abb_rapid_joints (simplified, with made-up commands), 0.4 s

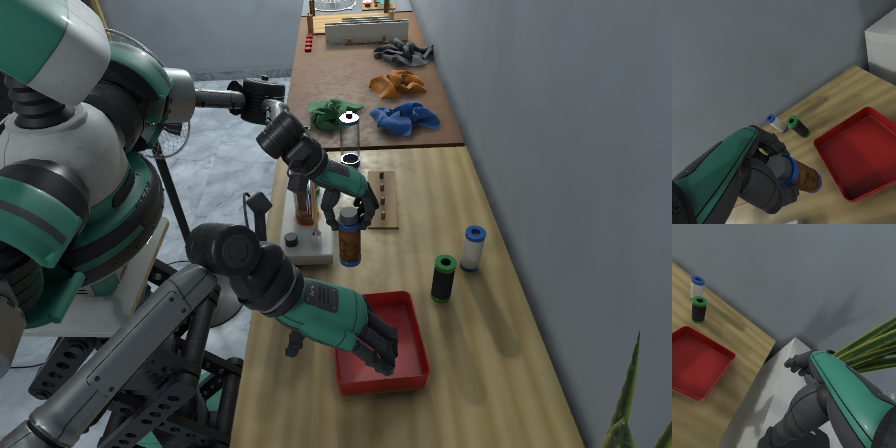R joints 73 80 -56 134 -112 80 -127, 421 -251 304, 0 0 -100, 100 0 0, 96, tips 15 -12 123, 21 106 124, 4 106 125, -13 107 122, -28 104 102. L joints 66 37 -65 125 38 -103 77, 439 70 229, -1 1 -100, -99 -12 0, 36, tips 15 -22 124, 21 -72 126, 4 -73 125, -12 -66 122, -28 -68 110. Torso joints 313. Base. Camera 440 -583 806, -3 75 -66, 100 0 -4
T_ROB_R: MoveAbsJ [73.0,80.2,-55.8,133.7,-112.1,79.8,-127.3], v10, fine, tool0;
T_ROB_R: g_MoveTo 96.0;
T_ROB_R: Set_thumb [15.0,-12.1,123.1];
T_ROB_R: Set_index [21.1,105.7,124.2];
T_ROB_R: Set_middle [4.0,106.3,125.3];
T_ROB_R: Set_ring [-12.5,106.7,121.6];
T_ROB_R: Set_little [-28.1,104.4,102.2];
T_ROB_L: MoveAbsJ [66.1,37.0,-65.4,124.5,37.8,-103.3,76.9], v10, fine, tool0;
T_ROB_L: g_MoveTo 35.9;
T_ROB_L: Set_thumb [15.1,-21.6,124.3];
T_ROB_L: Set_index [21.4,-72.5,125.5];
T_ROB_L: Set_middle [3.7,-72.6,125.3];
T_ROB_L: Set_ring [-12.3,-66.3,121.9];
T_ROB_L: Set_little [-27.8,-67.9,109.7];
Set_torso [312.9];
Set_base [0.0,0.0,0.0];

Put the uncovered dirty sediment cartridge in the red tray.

T_ROB_R: MoveAbsJ [73.1,80.1,-55.7,133.8,-112.0,79.9,-127.3], v10, fine, tool0;
T_ROB_R: Set_thumb [14.9,-12.0,123.1];
T_ROB_L: MoveAbsJ [64.0,26.2,-73.6,118.1,29.5,-102.7,82.9], v300, fine, tool0;
T_ROB_L: g_MoveTo 20.9;
T_ROB_L: Set_thumb [17.0,-46.2,117.9];
T_ROB_L: Set_index [20.5,-56.8,121.6];
T_ROB_L: Set_middle [3.7,-63.9,123.3];
T_ROB_L: Set_ring [-12.3,-66.2,122.0];
T_ROB_L: Set_little [-27.7,-67.7,109.6];
Set_base [0.1,0.0,0.0];
